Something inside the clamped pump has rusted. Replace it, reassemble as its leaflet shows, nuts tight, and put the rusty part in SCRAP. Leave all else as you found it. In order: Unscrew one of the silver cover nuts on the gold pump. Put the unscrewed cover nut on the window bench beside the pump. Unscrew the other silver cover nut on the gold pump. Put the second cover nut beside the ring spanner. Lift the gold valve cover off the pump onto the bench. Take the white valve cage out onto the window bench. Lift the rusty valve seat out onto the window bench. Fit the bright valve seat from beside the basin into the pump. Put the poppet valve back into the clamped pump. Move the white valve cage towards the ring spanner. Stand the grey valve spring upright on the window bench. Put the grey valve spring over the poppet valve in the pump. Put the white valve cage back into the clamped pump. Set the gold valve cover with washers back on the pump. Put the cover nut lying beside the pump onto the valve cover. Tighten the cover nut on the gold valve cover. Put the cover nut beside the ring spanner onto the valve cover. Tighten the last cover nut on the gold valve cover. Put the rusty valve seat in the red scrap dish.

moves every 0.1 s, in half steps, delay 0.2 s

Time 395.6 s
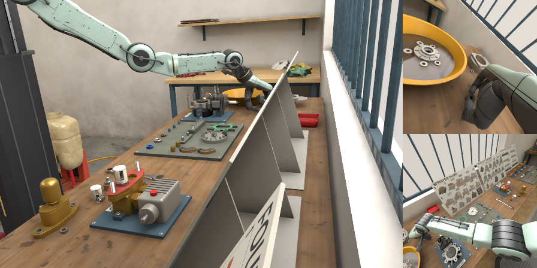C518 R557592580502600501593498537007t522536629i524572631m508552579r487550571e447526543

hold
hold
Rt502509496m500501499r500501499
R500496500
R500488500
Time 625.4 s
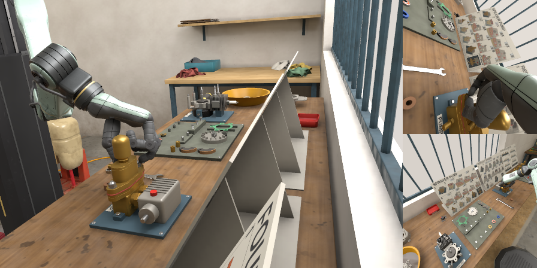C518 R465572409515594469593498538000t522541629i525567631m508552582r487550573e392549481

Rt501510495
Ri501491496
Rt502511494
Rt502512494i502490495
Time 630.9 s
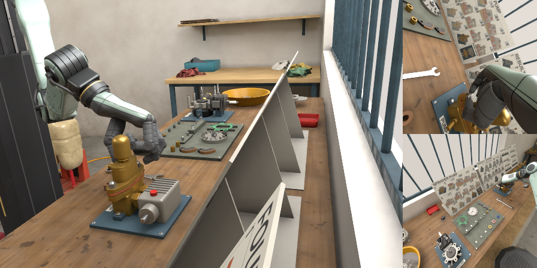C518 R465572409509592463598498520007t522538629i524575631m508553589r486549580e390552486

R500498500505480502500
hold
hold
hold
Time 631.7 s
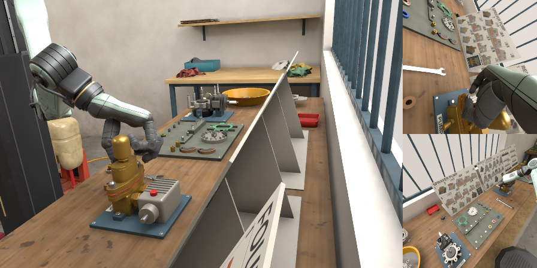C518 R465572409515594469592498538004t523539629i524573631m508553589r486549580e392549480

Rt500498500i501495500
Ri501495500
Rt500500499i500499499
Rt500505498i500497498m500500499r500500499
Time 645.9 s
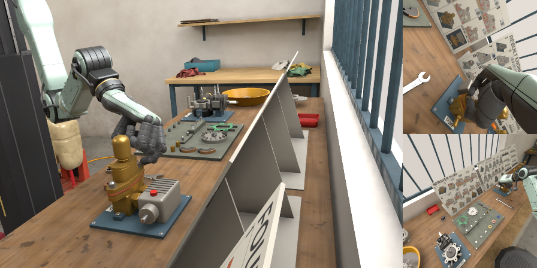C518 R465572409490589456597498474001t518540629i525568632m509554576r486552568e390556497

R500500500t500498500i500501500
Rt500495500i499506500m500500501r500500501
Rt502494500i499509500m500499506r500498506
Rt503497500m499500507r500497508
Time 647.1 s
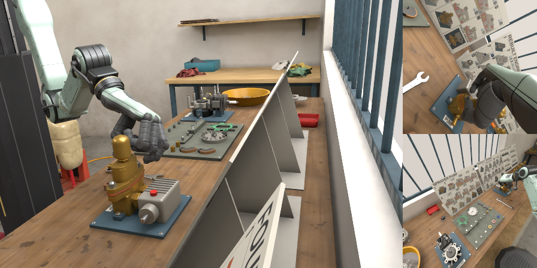C518 R465569410490589456596498473009t522536629i523577631m508552589r486548579e391555497

R495470518522494495500
R492480517528492494500
R490484517530492494500
R490484517529492492500
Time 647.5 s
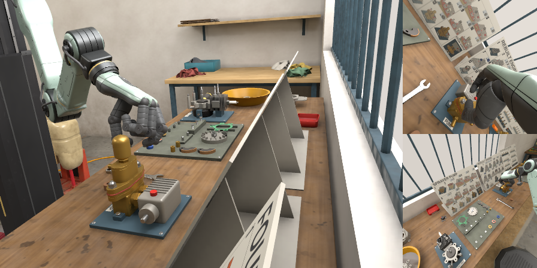C518 R464563414495595469597498478009t522536629i523577630m508552589r486548580e392554492

R490486517529490492500
R489486516530490494500
R490490513526494495500
R493492509520496496500
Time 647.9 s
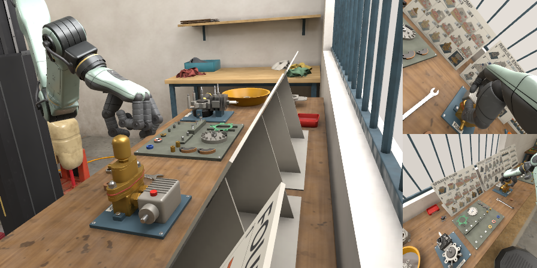C518 R462560419502599490599496484009t522536629i523577630m508552589r486548580e392551485

R496496506512496497500
hold
hold
hold
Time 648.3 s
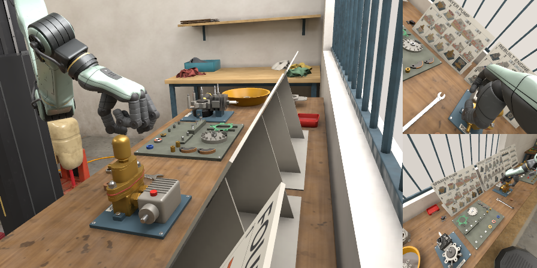C518 R461559421504600499599496486009t522536629i523577630m508552589r486548580e392550482

Rt501499501i500501503m500500501
Rt501492509i498511512m499501511
Rt501477518i501528519m498517540
Rt501464518i505540515m498544555
Rt498465509i504533505m499568543
Rt497476500i507514499m502549518
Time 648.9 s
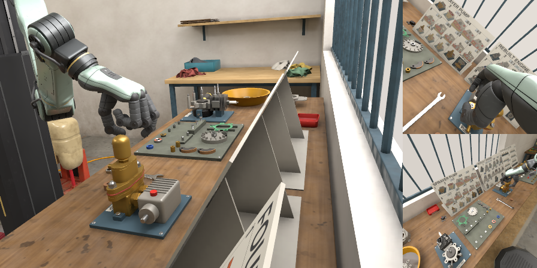C518 R461559421504600499599496486041t523520644i523600649m506559619r486548580e392550482

Rt497488498i505506499m503528502
Rt498494499m502512500
hold
Rm500503500
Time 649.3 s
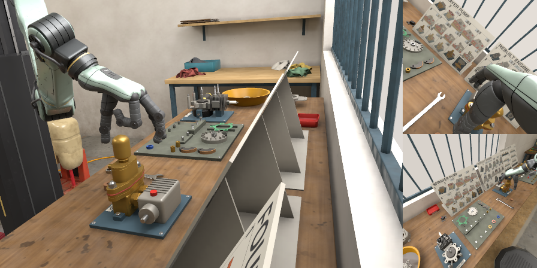C518 R461559421504600499599496486115t520488648i531625649m508621650r486548580e392550482

Rt500506501i500498500m500497499
R496502502500502500500t500510501i500495500m500493499
R492504501t500512501i500493500m500491500
R487508501500502500500t500511500i500494498m500490500
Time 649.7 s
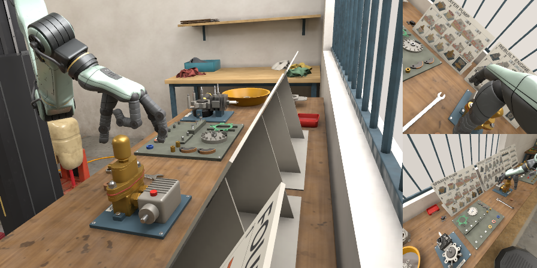C518 R461559421504600499599496486112t519491648i531621651m508623650r486548580e392550483

R481512502500504500500t500511500i500495498m500489500
R473518503500506500500t500511500i500494499m500489500
R469520505500508500500t500511500i500492500m500489500
R466522506500508500500t500511500i500490500m500490500
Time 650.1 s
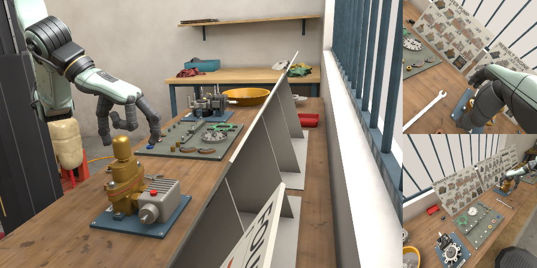C518 R458561421504600499598496483086t520506649i531612650m508610649r486548580e389552485

R463522505500508500500t500510500i500490500m500490500
R463524505500508500500t500509500i500490500m500489500
R465524504500508500500t500508500i500490500m500489500
R464526502500508500500t500508500i500489500m500489500
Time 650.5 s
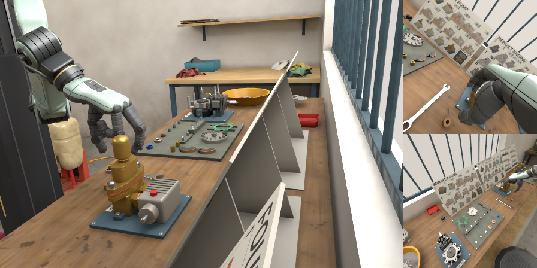C518 R450566422505600499597495477060t519519649i531599650m508597650r486548580e383555491

R465526504500508500500t500502500i500489500m500496500
R469526505501506502500t500502500i500495500m500496500
R474526505501506502500t500499500i500499500m500500501
R481524502t501510498i500496499m500494499r500500499
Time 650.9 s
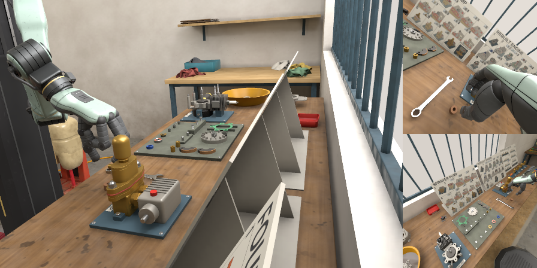C518 R442571423505600499596495471040t519526649i531586650m508586650r486548580e379558497

R487520501500502500500t500501500i500498500m500499500r500500501
R494514501t500506499i500497500m500497499r500500499
R498508501t499497501i500501501m500502501r500500501
R500504500
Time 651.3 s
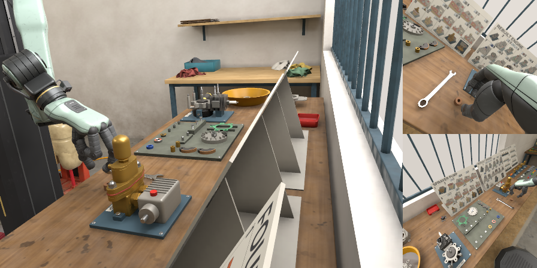C518 R438576424505600499595495469033t520531648i531583650m508582649r486548580e377559500

Ri500501500
Rt500499500
hold
hold
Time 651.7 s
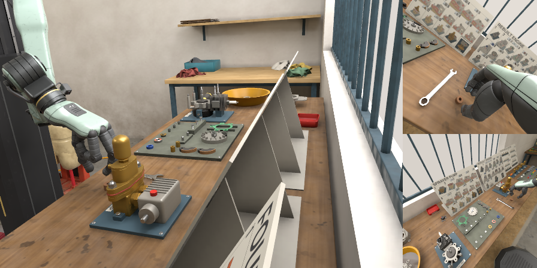C518 R438577424505600499595495469036t519529649i531584650m508584650r486548580e377559501

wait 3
R500498500
hold
hold
R507512501
R513524505498500501500
R516530506
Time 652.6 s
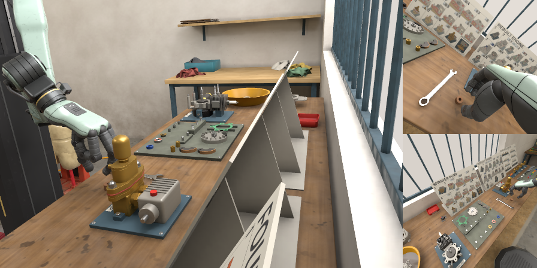C518 R438577424505600499595495469036t519529649i531584650m508584650r486548580e377559501

R513530505
R508528503
R503526503
R501522502
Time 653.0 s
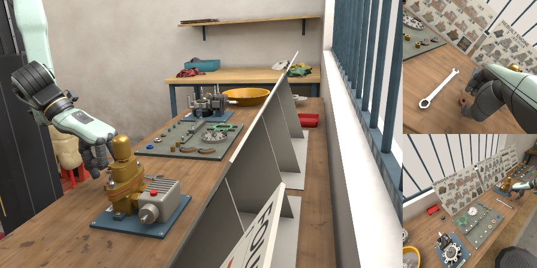C518 R441584425504600498595496469036t519529649i531584650m508584650r486548580e376559503

R500518500
hold
R500504500
hold
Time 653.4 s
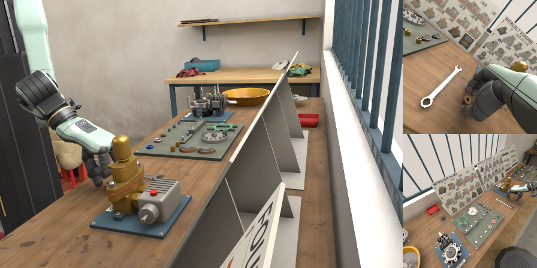C518 R442588425504600498595496469036t519529649i531584650m508584650r486548580e376560505

hold
R500500500t500502500i500499500m500497500
Rt500505500i500495500m500494500
hold
Rt500504500i500495500m500494500
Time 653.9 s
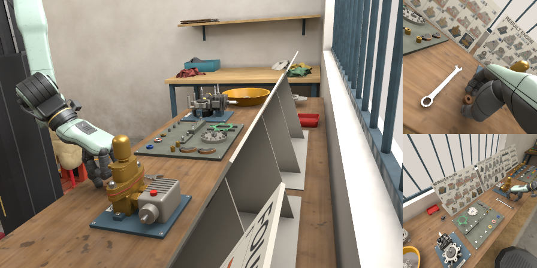C518 R442588425504600498595496469034t519530649i531583650m508582650r486548580e376560505

Rt500504500i500495500m500494500
Rt500504500i500495500m500494499
Rt500504500i500495500m500494499
Rt500499500i500495500m500499500
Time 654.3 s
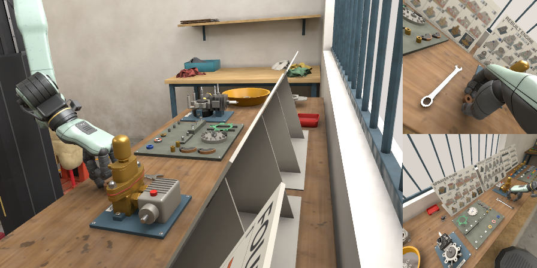C518 R442588425504600498595495469021t519535649i531576650m508574650r486548580e376560505

Rt500499500i500495500
Rt500503499i500499499m500498499
Rt501510498i500499499m500496498r500500498
Rr500500496
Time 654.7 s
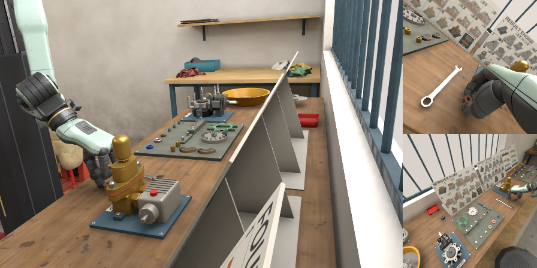C518 R442588425504600498595495469018t519534649i531571650m508572650r486548580e376560505

Rt501510498i499497499m500496498
Ri499496499m500495498r500500496
Rr500500497
Rr500500497
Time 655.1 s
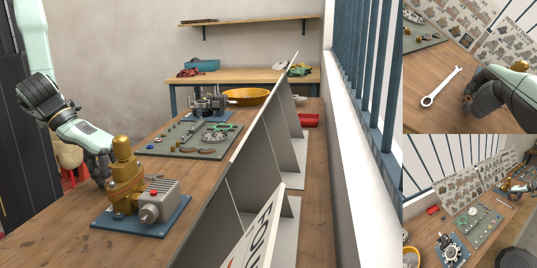C518 R442588425504600498595495469016t520537649i531573650m508572650r486548576e376560505

Rr500501497
hold
Rt500509498r500501497
hold
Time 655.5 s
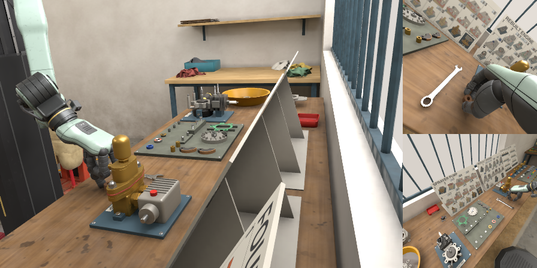C518 R442588425504600498595495469016t520537649i531572650m509572650r486549572e376560505

Rr500501497
hold
hold
R500492500r500501499
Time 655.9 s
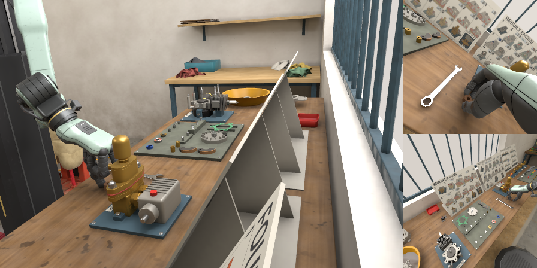C518 R442588425504600498595495469016t520537649i531572650m509572650r486550569e376560505

R501480502500502500500
R507464510
R514450522500502500500
R524438535500504500500
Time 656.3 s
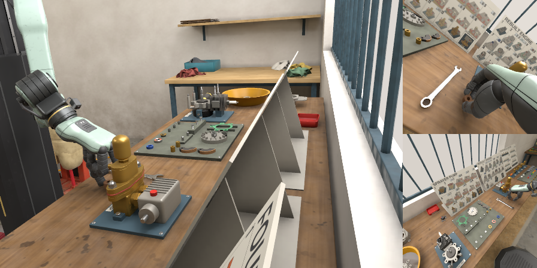C518 R442585425504600498595495468016t520537649i531572650m509572650r486551568e376560505

R533432547500506500500
R546444561500506500500t500511497i499495498m499494498
R559462570501504497500t501512497i499494498
R566478576501504497500t501513496m499493497
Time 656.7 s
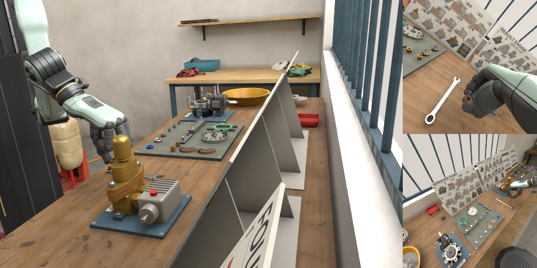C518 R448572434504600497593495465016t520537649i531572650m509572650r486551568e379560506

R566488578499504498500
R566492578498504496500
R567492580500506496500m500494498
R569492579500506496500
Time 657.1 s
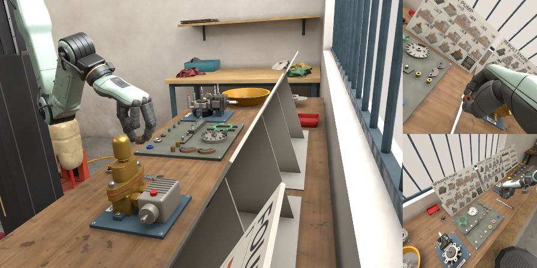C518 R462567451505600496592494462015t520538648i531572650m508572650r486551568e380560512

R568494577498504496500
R566494578498504496500
R566492578500504496500
R567492580500504496500
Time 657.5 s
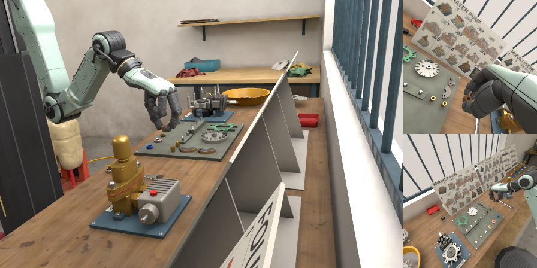C518 R478566468507600495590491458015t520538648i531572650m508572650r486551568e384560515

R569492579498504496500
R568492577499504498500
R566492578501504497500
R566492578500504496500
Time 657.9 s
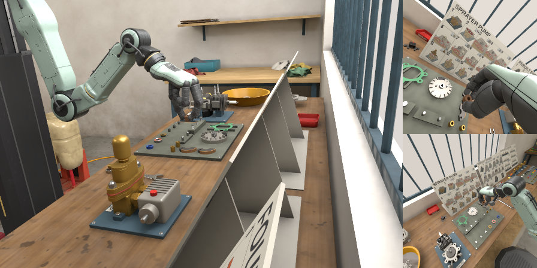C518 R493564486509599493588489454015t520538648i531572650m508572650r486551568e392559518

R566492578498504496500
R567492580498504496500
R567492580500504496500
R568492577500504496500
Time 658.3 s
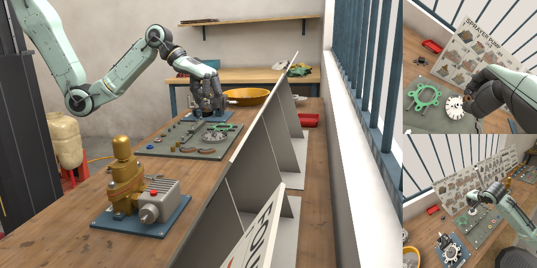C518 R508562503510599492586487451015t520538648i531572650m508572650r486551568e403555523

R568492577498504496500
R570492576498504496500
R571494574501504497500
R577496567501504497500
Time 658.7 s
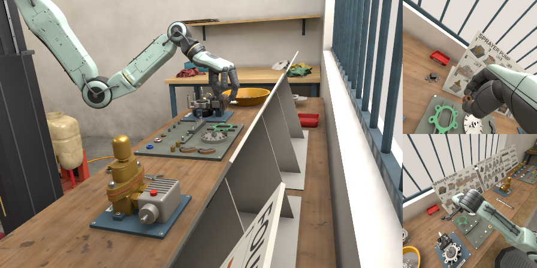C518 R523561521512599491584485448015t520538648i531572650m508572650r486551568e416550530

R581498561t500512497m500493497
R584502553
R586504548499500498500
R583504540
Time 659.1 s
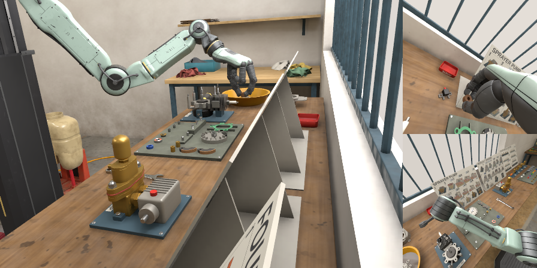C518 R541561536513599491583484446015t520538649i531572650m508572650r486551568e430539537

R576504535501500497500
R560504524
R541502515
R523502508
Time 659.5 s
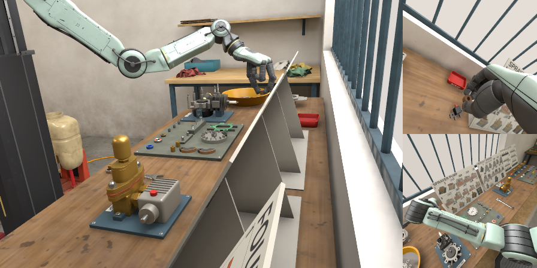C518 R559562545513599490582484446015t520538649i531572650m508572650r486551568e443526543

hold
R502500499
hold
hold
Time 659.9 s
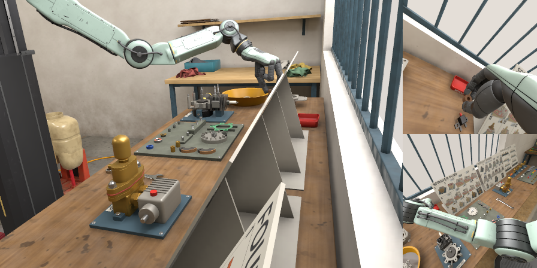C518 R563562546513599490582483446015t520538649i531572650m508572650r486551568e445523543

hold
B501500500
B509500500
B523500500
B536500500
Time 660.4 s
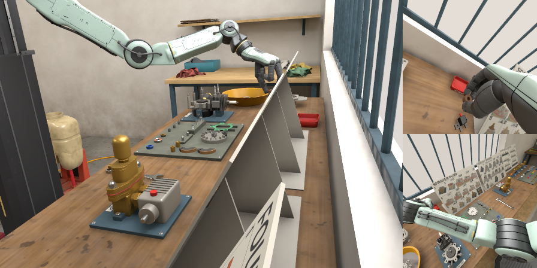C518 R563562546514599490582483446015t520538649i531572650m508572650r486551568e447523543

B544500500
B546500499
B543500499
B535500500
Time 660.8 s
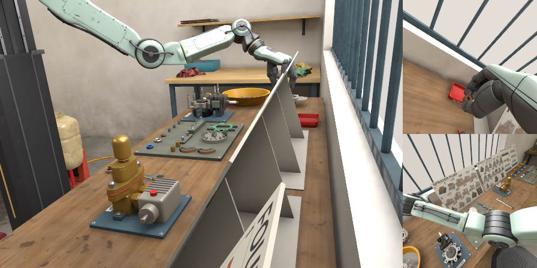C518 R579563541514599490582483446015t520538649i531572650m508572650r486551568e464523537

B522500500
hold
hold
hold
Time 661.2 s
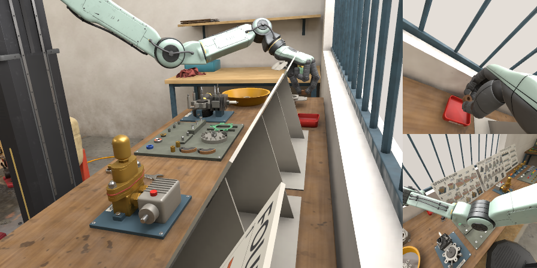C518 R592563537513599491582484446015t520538649i531572650m508572650r486551568e474523534

hold
hold
hold
hold
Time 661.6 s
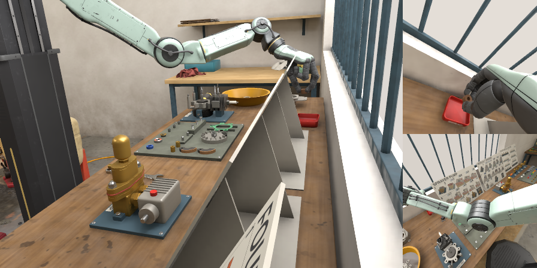C518 R591562537514599490582483446015t520538649i531572650m508572650r486551568e473523534

hold
hold
hold
R504516494501502502500
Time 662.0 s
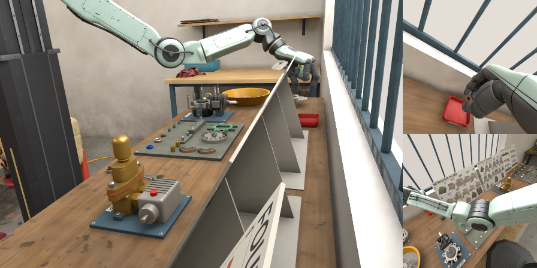C518 R591562537514599490582483446015t520538649i531572650m508572650r486551568e473523534

R505534487501506502500
R510556478503508501500
R512572473503510503500
R509572476503508501500
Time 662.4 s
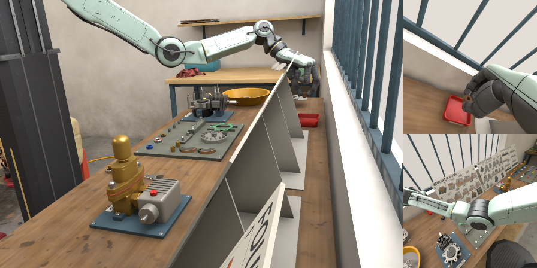C518 R592567535512599491581485443015t520538649i531572650m508572650r486551568e475521533

R505560487502504499500
R500542496500502500500
R500524500
R501518502
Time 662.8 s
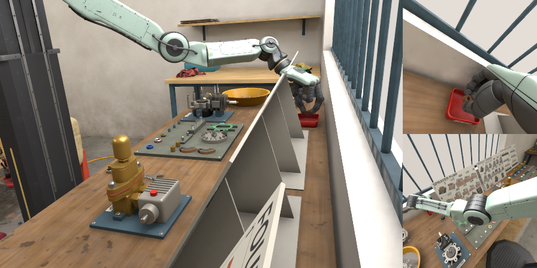C518 R594583531510599492578487439015t520538649i531572650m508572650r486551568e478517533

R500516500
hold
hold
hold
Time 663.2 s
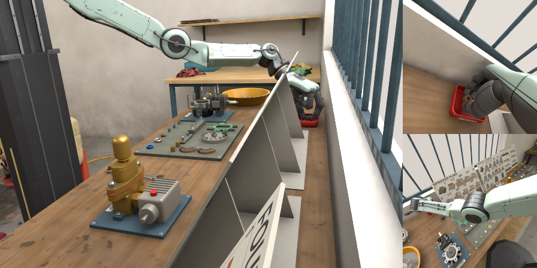C518 R594586531510599492578487439015t520538649i531572650m508572650r486551568e479516533

hold
R500500500t500509498i499496499m500495498
Rt500503499i500499499m500498499
Rt500499500i500501500m500501500
hold
Ri500501500m500501500
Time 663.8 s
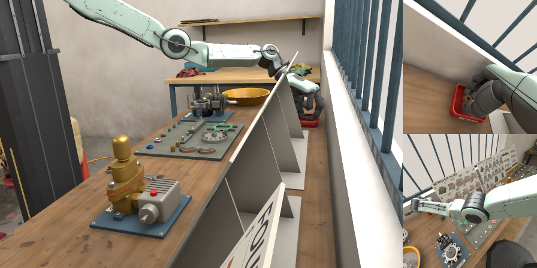C518 R594586531510599492578487439017t520536649i531573649m508572650r486551568e479516533

Rt500499500i500501500m500501500
Rt500498500i500502500m500502500
R500500500i500502500
Rt500499500i500502500m500503500r500499503
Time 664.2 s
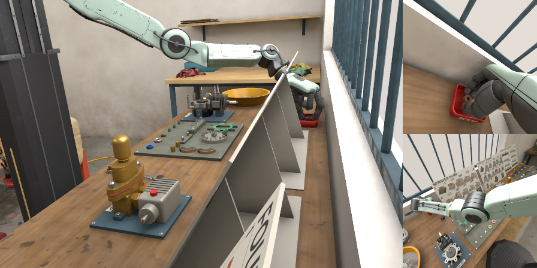C518 R594586531511599492578487439020t520535649i531574650m508574650r486551568e479516533

Rt500501500r500498507
Rr500498507
hold
hold
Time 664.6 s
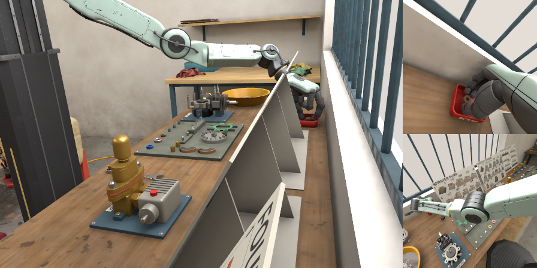C518 R594586531511599492578487439023t520534649i531576650m508577650r486550573e479516533

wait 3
R500496500
R500482500
R500466500r500500502
R497450503r500499503
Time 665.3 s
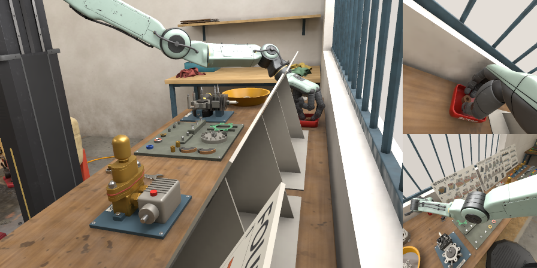C518 R594586531510599492578487439023t520535649i531576650m508577650r486549575e479517533

R493440509r500499503
R485428526r500500502
R477422543
R473420553r500500501
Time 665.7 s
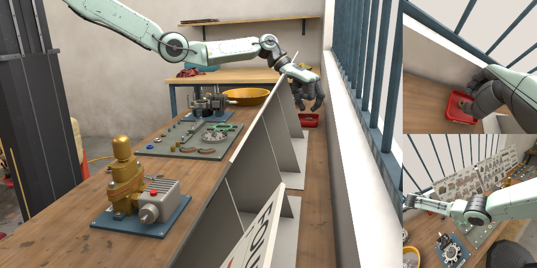C518 R593574533511599492578486439023t520535649i531576650m508577650r486548578e476520534

R471422554
R477438543
R484460529
R493480514
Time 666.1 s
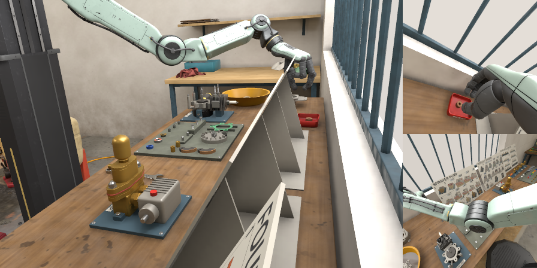C518 R587556544511599492578486439023t520535649i531576650m508577650r486548579e473521539

hold
hold
hold
hold
